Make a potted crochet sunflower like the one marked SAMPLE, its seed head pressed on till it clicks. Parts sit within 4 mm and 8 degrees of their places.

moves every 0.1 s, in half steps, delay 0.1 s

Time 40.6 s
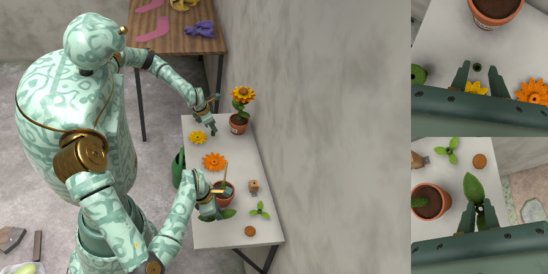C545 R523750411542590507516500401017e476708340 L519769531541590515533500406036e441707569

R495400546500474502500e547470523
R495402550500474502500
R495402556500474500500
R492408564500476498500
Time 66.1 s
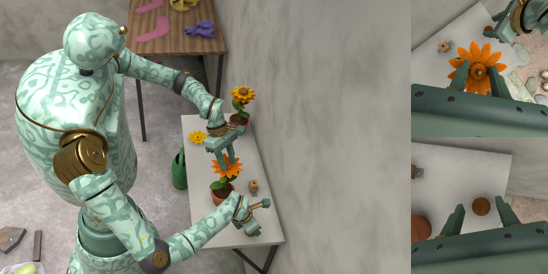C545 R554772410538590521549500413058e477718353 L529727441532590470433500426038e484701521

L500496500
L500478500
L498458504500498500500
L492456520500496500500
L485466540502494500500
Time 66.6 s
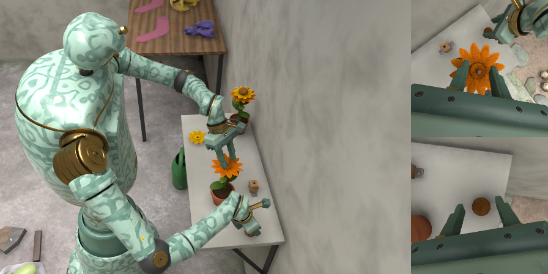C545 R554772409538590521549500413058e477718353 L529721442533590471434500425038e486696523

L478488563502490502500
L470512585500488502500
L466532595500486502500e456526583
L468542595502484502500e448530579
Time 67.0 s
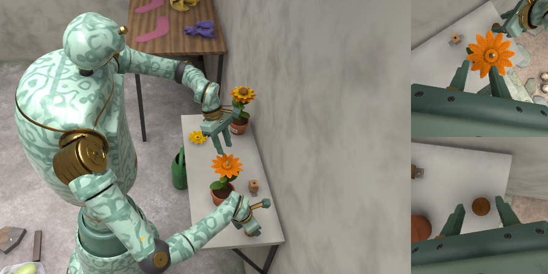C545 R554772410538590521549500413058e477718353 L524720458535590473440500420038e480698538

L470548593502484502500e440528575
L470552591502482502540e434526572
L468556589502482502540
L468560587502482500540
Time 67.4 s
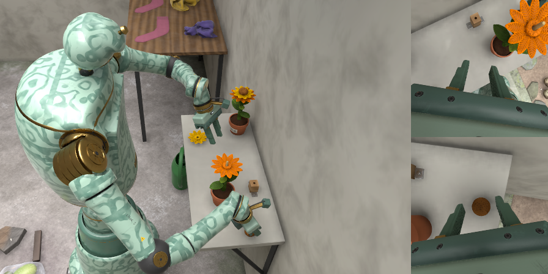C545 R554772410538590521549500413058e477718353 L517731478537590479451500413067e466703555

L470560587502482500528
L472562585500482500500
L472564583500482500500
L472564581500482500500
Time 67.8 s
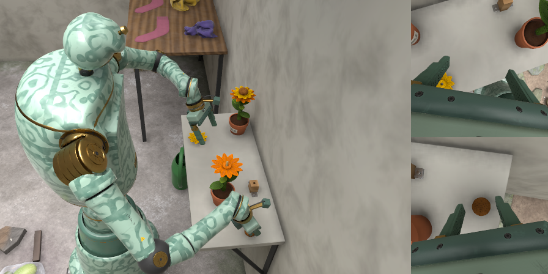C545 R554772410538590521549500413058e477718353 L511745497540590484464500407107e447706567

L472566579500484498500
L474568579502484498500
L474570575502486498500
L476572567500486498500
